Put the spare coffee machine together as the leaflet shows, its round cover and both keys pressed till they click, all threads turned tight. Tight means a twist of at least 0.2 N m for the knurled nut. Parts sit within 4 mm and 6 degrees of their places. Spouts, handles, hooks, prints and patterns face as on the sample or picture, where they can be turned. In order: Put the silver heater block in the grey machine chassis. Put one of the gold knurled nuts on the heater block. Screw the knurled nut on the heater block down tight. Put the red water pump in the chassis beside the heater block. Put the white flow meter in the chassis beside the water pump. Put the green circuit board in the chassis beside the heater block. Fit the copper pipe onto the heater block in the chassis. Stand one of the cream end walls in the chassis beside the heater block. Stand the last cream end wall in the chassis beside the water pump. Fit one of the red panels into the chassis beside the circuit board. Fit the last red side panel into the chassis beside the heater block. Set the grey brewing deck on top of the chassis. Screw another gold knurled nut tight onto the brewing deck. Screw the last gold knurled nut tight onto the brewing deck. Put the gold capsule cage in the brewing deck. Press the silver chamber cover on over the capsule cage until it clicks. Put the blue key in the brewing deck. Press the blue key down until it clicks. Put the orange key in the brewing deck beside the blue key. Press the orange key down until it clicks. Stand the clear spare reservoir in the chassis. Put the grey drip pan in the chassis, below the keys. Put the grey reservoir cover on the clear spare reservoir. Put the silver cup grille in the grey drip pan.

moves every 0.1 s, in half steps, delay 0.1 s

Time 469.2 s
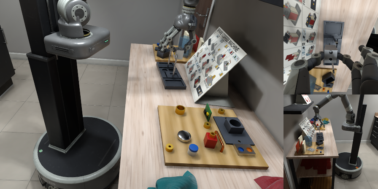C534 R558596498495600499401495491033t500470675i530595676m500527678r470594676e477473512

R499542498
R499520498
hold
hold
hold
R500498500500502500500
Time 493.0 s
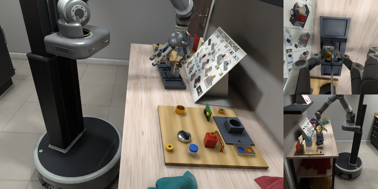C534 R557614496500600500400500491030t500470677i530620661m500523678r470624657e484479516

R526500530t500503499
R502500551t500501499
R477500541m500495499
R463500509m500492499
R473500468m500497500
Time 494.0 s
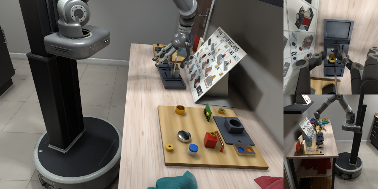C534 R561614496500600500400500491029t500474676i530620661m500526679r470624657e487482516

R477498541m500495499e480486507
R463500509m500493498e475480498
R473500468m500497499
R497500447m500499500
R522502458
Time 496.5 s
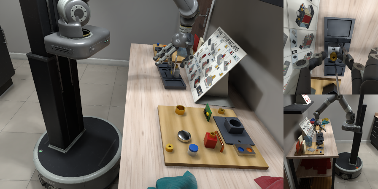C534 R560614499499600500400499491033t500474676i530622660m500530679r470624657e487482517

R461500507m500492498
R473500468m500498499
R497498447
R522502458m500501500
R536502490t500506498
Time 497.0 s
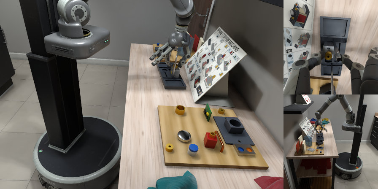C534 R557614496500600500400500491030t500471677i530622659m500523678r470624657e484479516

R527500532t500503499
R505500551t500501500
R489498528m500495499
R484500490m500492499
R487500479m500494499
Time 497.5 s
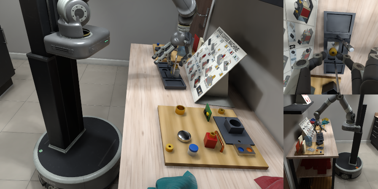C534 R559614501500600499400500491029t500474676i530622659m500526678r470624657e486482518

Rm500496500
Rm500499500
Rm500501500
Rm500502500
hold
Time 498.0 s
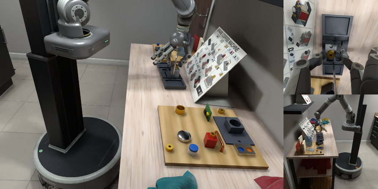C534 R558614499500600500400500491025t500474676i530622659m500523678r470624657e485481517

Rm500501500
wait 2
R486500512
R477500520
R484500490
R499500456
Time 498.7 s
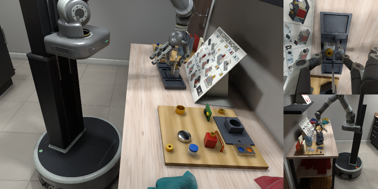C534 R556614501500600500400500491029t500472677i530622659m500524678r470624657e483480518

R522502458t500505498
R536502490t500506498
R527500532t500503499
R502500551t500501500
R476498539m500494499
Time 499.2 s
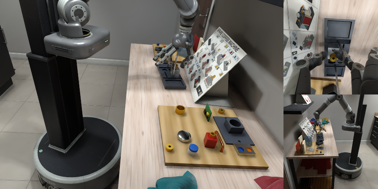C534 R561615498499600499400499491032t500474676i530622659m500529679r470624657e487482517

R461500507t500499500m500492498
R473500468m500497499
R497498447m500499500
R522502458t500504499m500501500
R537502491t500506499
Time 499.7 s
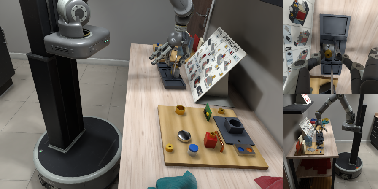C534 R556614497500600500400500490031t500469677i530622659m500523678r470624657e484479516

R529500530
R502500551t500501500
R476498542m500494499
R463498509m500492499e474478491
R473500468m500497500e489482475
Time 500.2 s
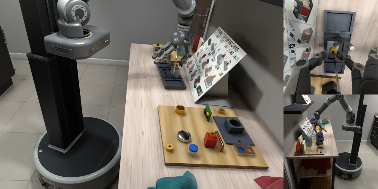C534 R558614503500600499400500491029t500474676i530622659m500526678r470624657e485481519

R497500444m500499500e507496475
R522502458t500504499m500501500
R536502493t500506499
R527500532t500503499
R503500553t500501500
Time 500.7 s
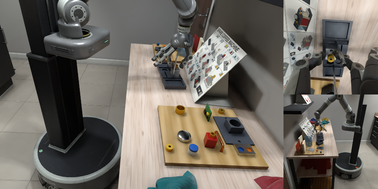C534 R560614496500600500400500491027t500473676i530622659m500524678r470624657e487481515

R477498541m500495499
R463500509m500492498
R473500468m500497499
R497498447m500499500
R522502458
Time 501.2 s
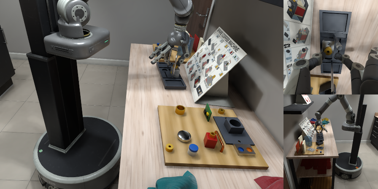C534 R556614501501600500400501491030t500471677i530622659m500523678r470624657e483479517

R536502490t500506498
R527500532t500503499
R502500554t500501500
R476498542
R463500509m500493498
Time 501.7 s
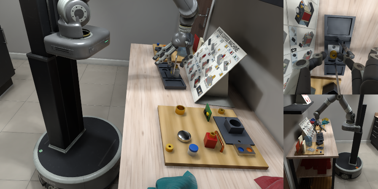C534 R560614501499600500400499491032t500474676i530622659m500530679r470624657e486482518

R473500468m500498499
R497500447
R522502458
R536502490t500506498
R528500529t500503499
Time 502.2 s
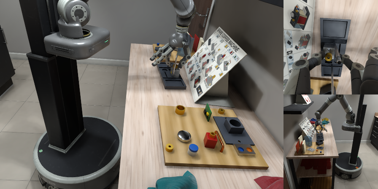C534 R557614496500600500400500491028t500472677i530622659m500523678r470624657e486480515

R502500551
R476498542t500499500
R463500509t500499500m500493499
R473500468m500498500
R497498447
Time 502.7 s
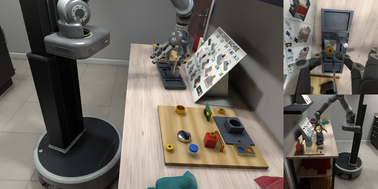C534 R556614503500600499400500491027t500474676i530622659m500524678r470624657e483480519

R523502459t500504499
R537502491t500506499
R528500529
R502500551t500501500
R476498542
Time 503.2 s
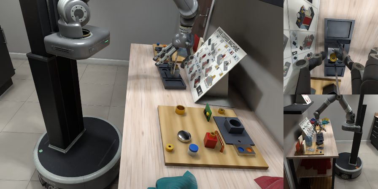C534 R561614497499600499400499491032t500474676i530622659m500529679r470624657e487482517

R461500510m500493498
R473500468
R498498446m500499500
R522502458t500504499
R537502491t500506499
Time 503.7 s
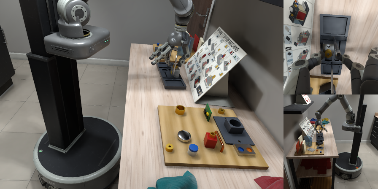C534 R556614497500600500400500491031t500470677i530622659m500523678r470624657e484479516

R527500532t500503499
R503500550500498500500t500501500
R489500528500484503500
R485502489499470508500m500493498
R490502479501466507500m500495499
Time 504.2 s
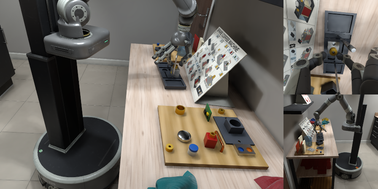C534 R559614502498600499401498486029t500474676i530622659m500527679r470624657e486482518

R498502491500466503500m500498499
R498502501500464500500
R498502501500464500500m500501500
R499500498500464500500
R500500500500468500500
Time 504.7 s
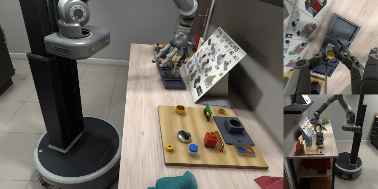C534 R558615499496600498412495453026t500474676i530622659m500523678r470624657e487481514

R500500500500480500500
hold
hold
hold
hold
R500500500
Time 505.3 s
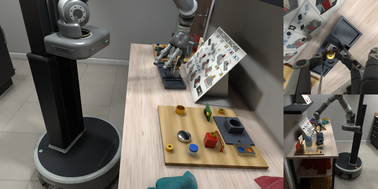C534 R558615499496600497420495440026t500474676i530622659m500523678r470624657e487481513

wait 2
Rt500506500i500503497m500496501
hold
Rm500495500
Rt500502499i500503497m500498499
Rt500514494i500501499m500478491r500498502
Rt500527487i500498502m500460478r500495504
Rt500536481i500494505m500449467r500493506
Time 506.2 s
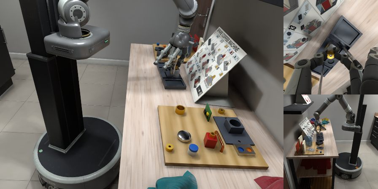C534 R558615499496600497420495440019t500478676i530620661m500520678r470624657e487481513

Ri500492506r500492506
Ri500492506r500492506
Ri500493505r500492506
Ri500494504r500492505
Ri500495503r500492505
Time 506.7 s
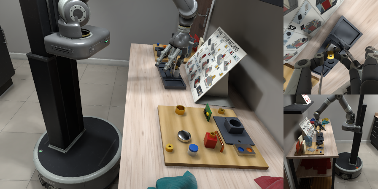C534 R558615499496600497420495440017t500479675i530611668m500519677r470612666e487481513

Ri500496503r500492505
Ri500496502r500492504
Rr500493504
Ri500499500r500493504
Ri500497501
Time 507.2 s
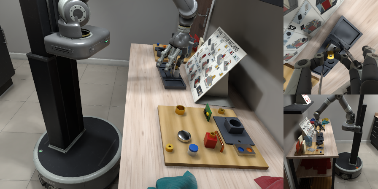C534 R558615499496600497420495440017t500479675i530604672m500519677r470601673e487481513

R499496498i500495502r500494503
hold
Ri500494503
hold
hold
R499498498500512500500
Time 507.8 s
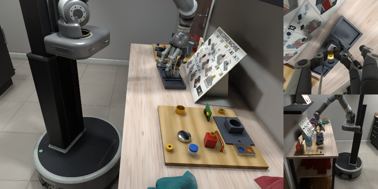C534 R558615499496600497420495440017t500478675i530596676m500519677r470595676e487481513

R499498498500526500500
R499498498500530500500e501500504
R500498500500530500500
R498498501500530500500
R498498501500528500500
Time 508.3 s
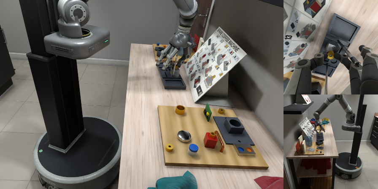C534 R558615499496600498408495461017t500479675i530596676m500519677r470595676e488481514

R500498500500528500500
R500498500500530500500
R498498501500530500500
R498498501500528500500
R500498500500516500500
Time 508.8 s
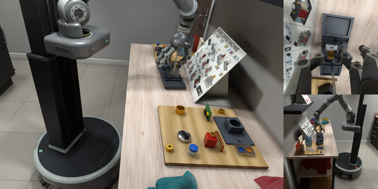C534 R558615499495600500401495488017t500479675i530596676m500519677r470595676e488482517

hold
hold
R498498501500516500500
R498498501500530500500
R498498501500528500500
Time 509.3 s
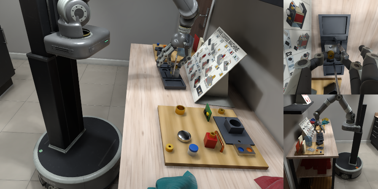C534 R558615499495600500400495501017t500479675i530596676m500519677r470595676e488483518

R498498501500520500500
R498498501500510500500
hold
hold
R500498503500516500500
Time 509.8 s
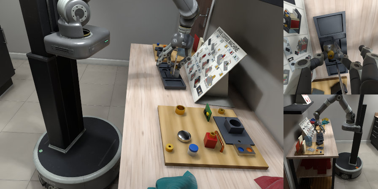C534 R558615499495600501401495513017t500479675i530596676m500519677r470595676e488484520

R501498502500530500500
R498498501500528500500
R498498501500522500500
R500498500
R500498500
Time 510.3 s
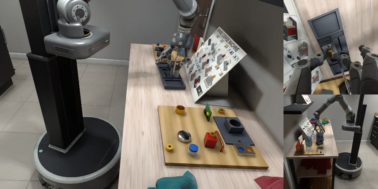C534 R558615499496600502406495532017t500479675i530596676m500519677r470595676e488484522

hold
hold
R501498502500514500500e500512524
R501498502500522500500e497520537
R501498502498516501500
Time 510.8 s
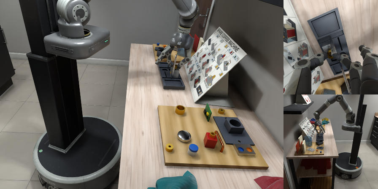C534 R558615499496600502408496538018t500479675i530596676m500519677r470595676e487485524

R502498499
R502498499
hold
hold
R502498499498518501500e501512520
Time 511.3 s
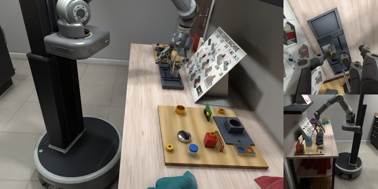C534 R558615499496600502409496541017t500479675i530596676m500519677r470595676e487487526

R503498500498528501500e500522534
R502498499500520503500
R502498499501510502500
hold
hold
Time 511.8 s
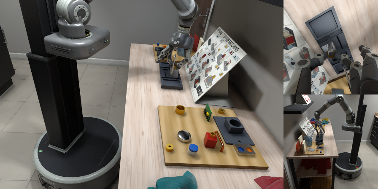C534 R558615499497600503415496552018t500478675i530596676m500519677r470595676e487489530

hold
R502498499500510503500e503512516
R503498497500516503500
hold
hold
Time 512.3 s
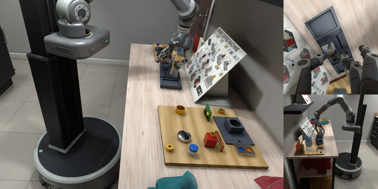C534 R558615499497600503418496557018t500479675i530596676m500519677r470595676e487490533

hold
hold
R500500500500500500500
hold
hold
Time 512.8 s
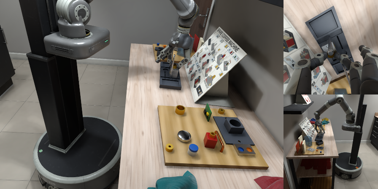C534 R558615499497600502418496557017t500479675i530596676m500519677r470595676e486490533

hold
R500500500500500500500
hold
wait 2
R500500500500500500500
hold
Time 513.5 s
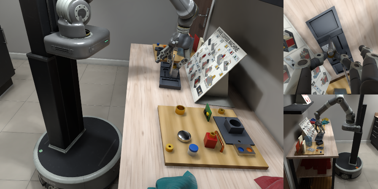C534 R558615499498600502418497557017t500479675i530596676m500519677r470595676e486490533

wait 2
Rt500529486i500499500m500459477
Rt500511496m500483494
Rt500499500i500501500m500500501
Rt500498500i500501500m500502500
Rt500497500m500503500
Rt500496500m500503500
Rt500494500i500513493m500505500r500513493
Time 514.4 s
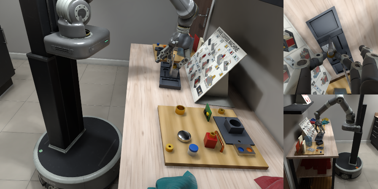C534 R558615499498600502418497557022t500476676i530596676m500522678r470595676e486490533

Rt500495500i500520488m500506500r500520489
Rt500497500i500520487m500506500r500518490
Ri500515490m500505500r500515490
Ri500511491r500512491
R502492499501502502500i500508494m500499500r500510492
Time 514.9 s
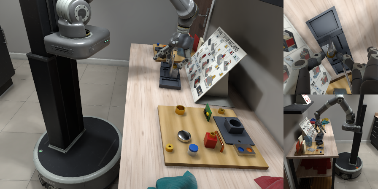C534 R558615499498600502418497557034t500471676i530616664m500528678r470614665e486490533

R503484497500506503500e501508510
R503482497500504503500i500503498e499510517
R501486502e496506514
R502492499r500501499
hold
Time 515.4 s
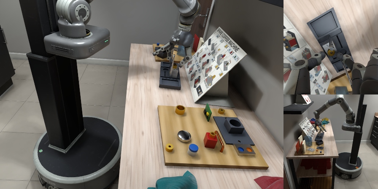C534 R558612499496600503419495559033t500471676i530624657m500527678r470624657e486491535

Ri500502498
hold
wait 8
R500484500t500492500m500507500e494504511
R500462500e484504522
R500434500e477504528
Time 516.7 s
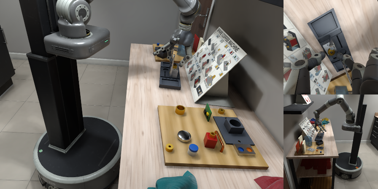C534 R558610499496600503419495559035t500470676i530623659m500528678r470625657e485491536

R501414492t500497500e474502528
R503412463502496499500e488486495
R507426428503492500500e505470456
R510454396504490499500
R510484380504488499500
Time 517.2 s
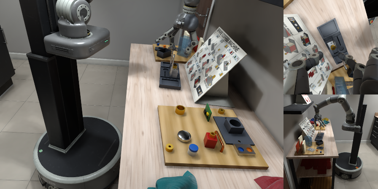C534 R559590491497600503417496556048t500464676i530623659m500534678r470625657e481488536

R509498379503488497500
R512502379503488497500
R512506379503486497500
R510510377503486497500
R509512379505488496500
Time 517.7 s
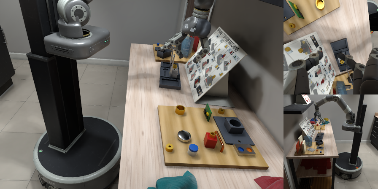C534 R562588458498600507411495545048t500464676i530623659m500534678r470625657e494487515

R510516380505488496500
R510522380503488497500
R511524382503488497500
R511528382503488495500
R510532383503488495500
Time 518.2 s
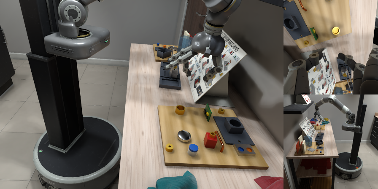C534 R566593424498599511406494533048t500464676i530623659m500534678r470625657e507495489

R508534384503488497500
R511536385503488497500
R511538385503488497500
R511540387503490497500
R510536401502490496500
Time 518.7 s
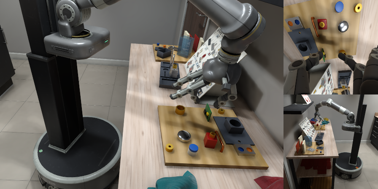C534 R568603391498599516402495521048t500464676i530623659m500534678r470625657e513512458

R509532416502492496500
R507530441502494496500
R505530466
R505518488
R503506497
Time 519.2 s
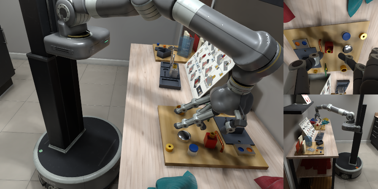C534 R570612371498598518401496514048t500464676i530623659m500534678r470625657e510532435

hold
R501500502500500500500
hold
hold
hold
